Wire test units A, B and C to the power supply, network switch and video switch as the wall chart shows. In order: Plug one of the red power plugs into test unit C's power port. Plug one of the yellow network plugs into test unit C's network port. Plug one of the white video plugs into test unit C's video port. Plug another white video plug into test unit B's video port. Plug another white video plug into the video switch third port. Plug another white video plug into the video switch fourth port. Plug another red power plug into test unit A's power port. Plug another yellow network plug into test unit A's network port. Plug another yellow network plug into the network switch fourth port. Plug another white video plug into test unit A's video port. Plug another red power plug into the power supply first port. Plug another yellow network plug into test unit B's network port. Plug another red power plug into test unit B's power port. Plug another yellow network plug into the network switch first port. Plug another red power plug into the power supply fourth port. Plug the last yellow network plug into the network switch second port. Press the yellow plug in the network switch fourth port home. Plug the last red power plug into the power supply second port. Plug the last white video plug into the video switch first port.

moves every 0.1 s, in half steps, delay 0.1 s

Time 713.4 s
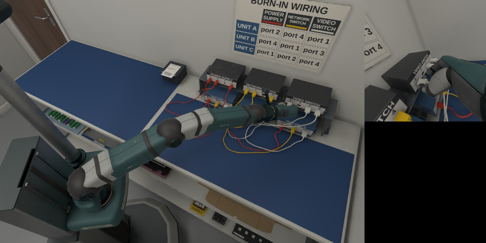C552 R597699421538551577590501456005t515535623i517564626m506545563e471654359

R497506525498496499500
R497504527
R497504521500498500500
R499504517
R501504516
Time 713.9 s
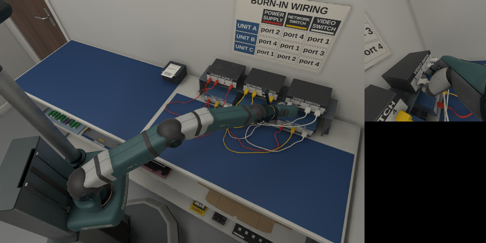C552 R597699421538551577590501456005t515535623i517564626m506545563e471653359

hold
hold
R496506518t504524490i504469486
R495508515t504525490
R497510516t504525489
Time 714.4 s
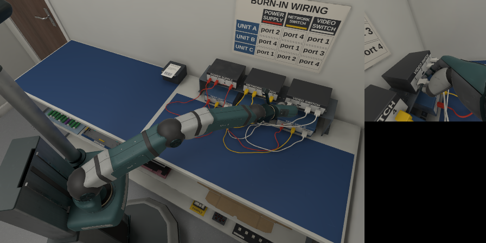C552 R597699421538551577590501456005t515535623i515564626m506545563e471653359

R499508517i506468486
R500508520
R501508522
R499508522
R495508520
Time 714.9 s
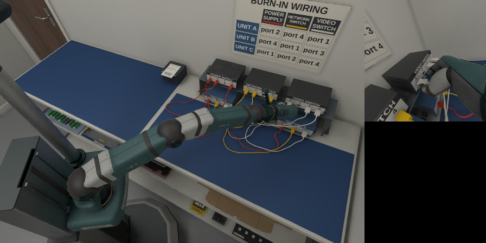C552 R597699422538551577590500456005t514535623i515564626m506545563e471654359

hold
R494506519
R494504517t503526489
R497504512
hold
